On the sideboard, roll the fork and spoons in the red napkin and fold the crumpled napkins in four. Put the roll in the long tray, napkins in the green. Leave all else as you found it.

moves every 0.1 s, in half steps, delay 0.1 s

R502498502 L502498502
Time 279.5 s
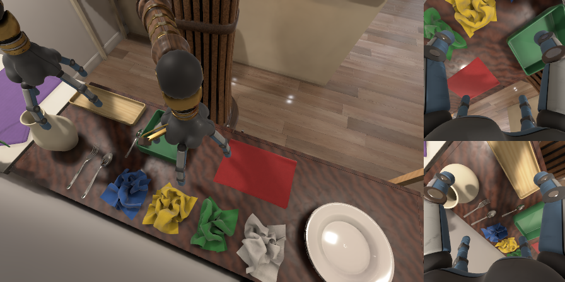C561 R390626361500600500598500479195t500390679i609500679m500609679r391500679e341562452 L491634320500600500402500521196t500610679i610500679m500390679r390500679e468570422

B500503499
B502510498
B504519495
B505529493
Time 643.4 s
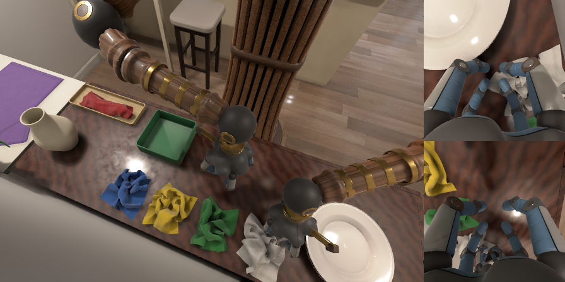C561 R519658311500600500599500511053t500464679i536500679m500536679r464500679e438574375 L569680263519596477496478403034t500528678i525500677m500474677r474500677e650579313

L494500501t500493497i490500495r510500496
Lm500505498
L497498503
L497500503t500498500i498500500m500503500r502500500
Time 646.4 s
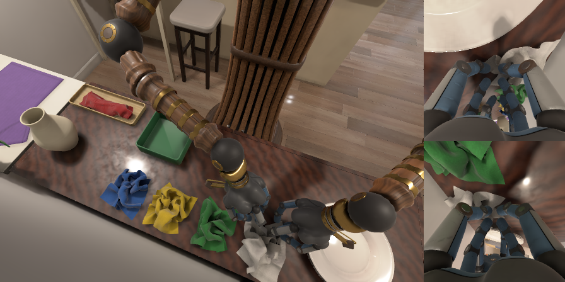C561 R542671276536585463586484548021t500480679i520500679m500521679r479500679e447588377 L564675267459591496526507404031t500525679i525500679m500475679r475500679e672595336

R507530494t500503499i495500498m500495498r505500498 L497506507506494517500
R502522500t500498501i504500502m500502502r498500502 L497512507504496509500
R498514500 L499514504501498504500
R498508502m500503502r497500502 L498512502
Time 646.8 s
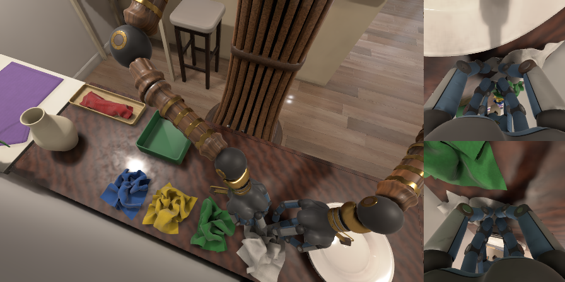C561 R544677274537585463586484548014t500483677i516500677m500517677r483500677e451591376 L564676268448585498529515405031t500525679i525500679m500475679r475500679e673600343

R499506504t500499501 L500506502
L500502502
hold
L498500502i502500501
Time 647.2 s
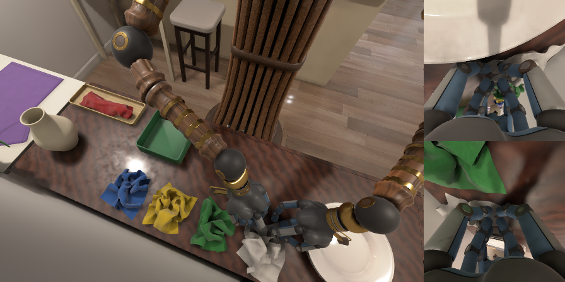C561 R544679274536585463586484548019t500481679i518500678m500519679r481500679e452592377 L564679268447585498529515406031t500525679i524500678m500475679r475500679e673601344

Ri503500502 Li503501501
hold
Ri504500502 Li504501501
hold
Ri505500502 Li504501502
R501502506 L501500504i505501502e501496494
R502502510 L502500508
R503502512i506500503 L503500512
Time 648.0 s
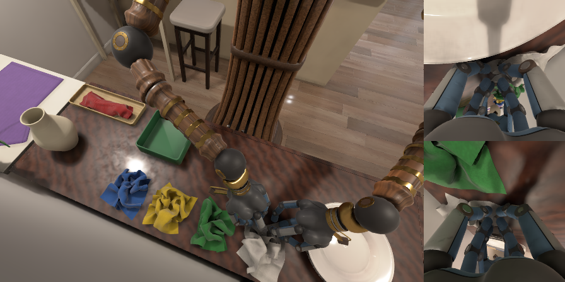C561 R544679274536585462586484548019t500480679i518500678m500519679r481500679e452592377 L564679268447585498529515406031t500525679i523500678m500475679r475500679e673601343

R504500518i507500503e498498500 L504500516i506500503
R507500523i508500504 L504502520
R507500529 L506502525i507499503
R508502533i508500504 L509500531500500498500
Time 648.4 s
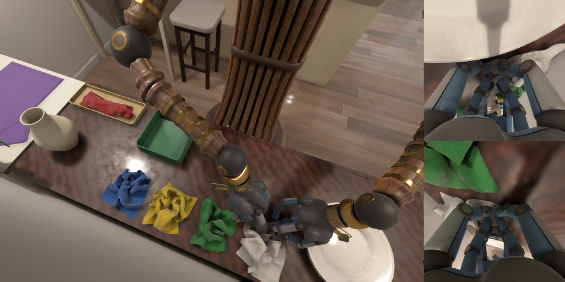C561 R545679277536585462586485548019t500480679i517500678m500519679r481500679e450592378 L565679270447585497529515406031t500525679i523501678m500475679r475500679e675601345

R508502535500500502500i508500504 L509500533
R508502535i509500504 L509502531i508499503
R508502533i510500504 L509502531i508499504
R508502533i510501505 L509502533500500498500i509499504
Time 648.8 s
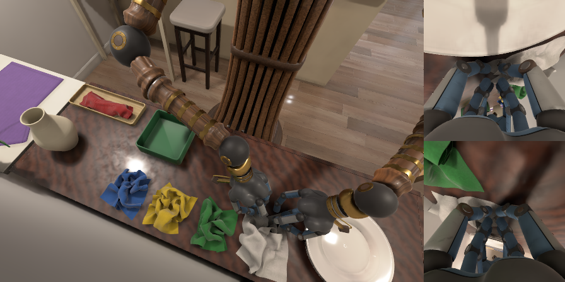C561 R546679284535586462586486548019t500480679i517500678m500519679r481500679e448594381 L567679276448585497529514405031t500525679i523500678m500475679r475500679e678602350

R506502536i511501505 L511502532
R506502536502500502500 L509502533
R508502535 L509502531i510499504
R508502533i511500505 L509502533502500498500
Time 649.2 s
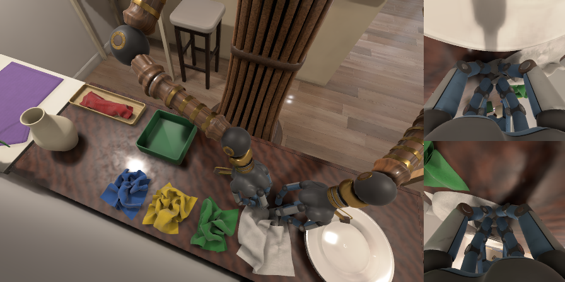C561 R548679291535586463587486548019t500480679i518500678m500519679r481500679e447597385 L569679283449586496530513405031t500525679i524500678m500475679r475500679e682603355

R506502534500500502500i512501505 L509502533
R508502535 L509502531i510499504
R508504535 L509502531500498500500i511500504
R508504535502500502500i512500505 L511502530500498498500
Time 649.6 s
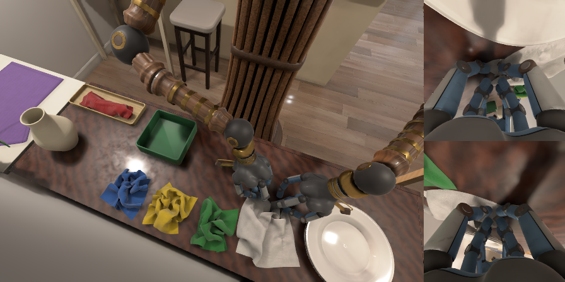C561 R549679298534586463587487548019t500480679i518500678m500519679r481500679e445599388 L572679289450587496530513405031t500525679i524500678m500475679r475500679e685603359

R508502535 L509502533
R508504533i513500505 L509504531i511499504
R505504530500500502500 L506504527
R504502526 L507504523500500500500
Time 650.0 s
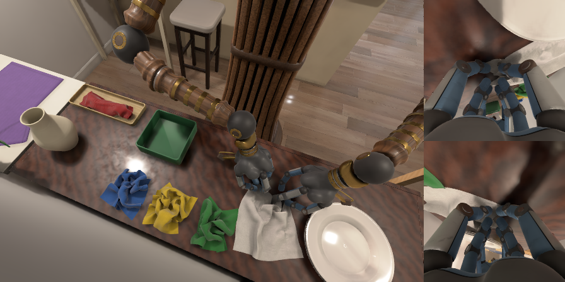C561 R551679305533587463587487548019t500480679i518500678m500519679r481500679e445601391 L574679295451587495531512406031t500525679i524501678m500475679r475500679e688603364

R504504520 L504502518
R503504514i513501505 L503502512i512499505
hold
hold
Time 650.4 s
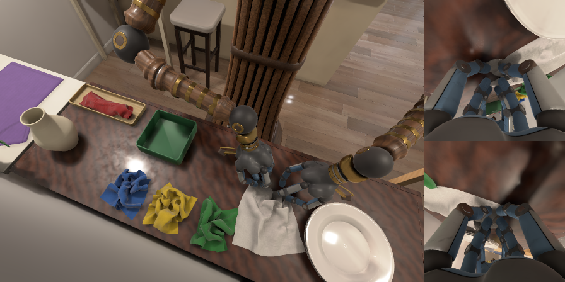C561 R552679308532587463587488548019t500480679i519500678m500519679r481500679e444602393 L575679298451587495531512406031t500525679i525500678m500475679r475500679e690603367

Ri513501506
hold
Li512499505
R500504508 L501504506
R499504513 L506504509500500498500
R501504520502500502500e498498500 L509504512
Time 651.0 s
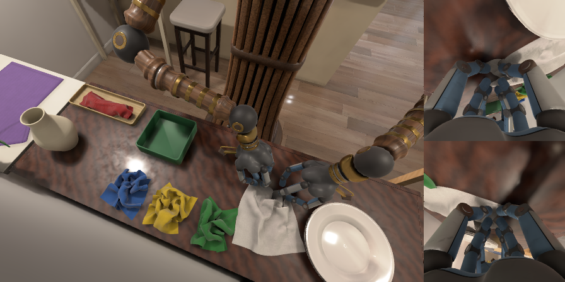C561 R552679309532587463587488548019t500480679i519500679m500519679r481500679e444602393 L576679298451587495531512406031t500525679i524500679m500475679r475500679e690603367

R500504527i514500506e497498503 L514504517502500498500i513500505
R499504531502502502500 L519504522502498498500
R498504535502502502500 L522504524500498498500
R500504537502500502500 L524504523499500496500i514500505
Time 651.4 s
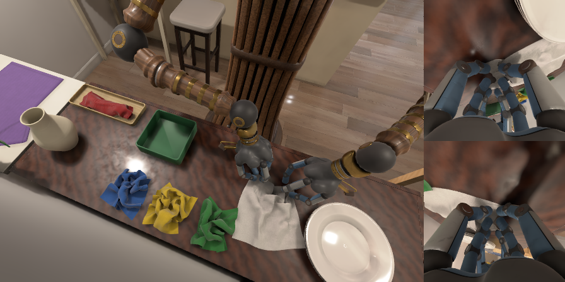C561 R551679314531588464588488547019t500480679i519500679m500519679r481500679e443602395 L580679302453588495532512406031t500525679i524499679m500475679r475500679e693602369

R500504537505500503500i514500505 L524504525501500496500
R500506537i514500505 L524504523
R500506537502500502500i514500505 L522504524502498498500
R498504537503502503500 L522504526501498496500i514501505
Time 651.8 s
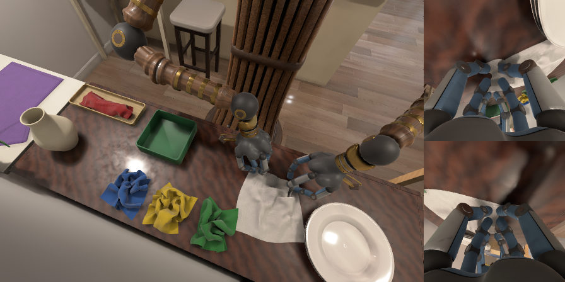C561 R551679322530589466588489546019t500480679i519500678m500519679r481500679e442603397 L585679306455589495532511406031t500525679i524499679m500475679r475500679e697599374

R496504538i515500506 L522504526501500496500i515501505
R498504537502500502500 L521504528e521478503
R498504535505500503500 L519504529501500496500e526464490
R496504536505500503500 L519504529501498496500e521468493
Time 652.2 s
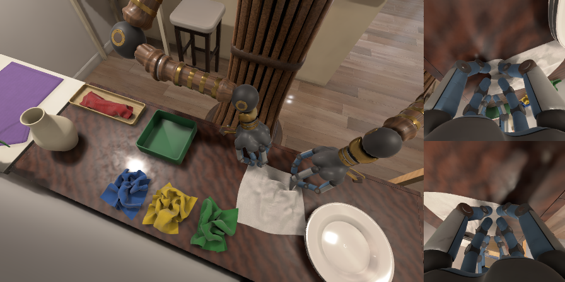C561 R551679329528590467588490545019t500480679i520500679m500519679r481500679e440604400 L590679311457590494533510406031t500525679i525501678m500475679r475500679e701596377

R496504536503502503500 L517504531501498496500i515499505e521470493
R496506538503502505500 L514504534501500494500e519466485
R496506538505500505500 L512504534499500494500e515476495
R494504536505500505500 L509504533499500496500e510488506
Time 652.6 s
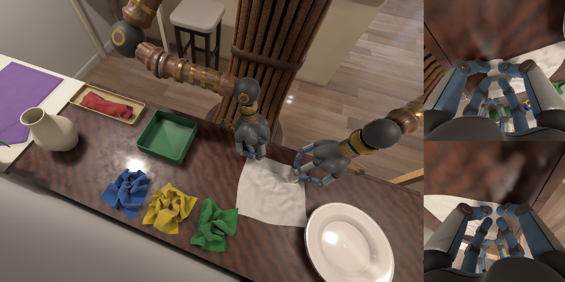C561 R550679337524592469589491544019t500480679i520500679m500519679r481500679e439604402 L594679317461592494534508406031t500525679i526501679m500475679r475500679e706588375

R494504536 L510504535501498496500i514498506e510484498
R495506532503502503500i514501505 L509506531501498496500e510476490
R494506528503502503500 L506506527e508480488
R496506519 L504506520502500498500i514497506e505490493
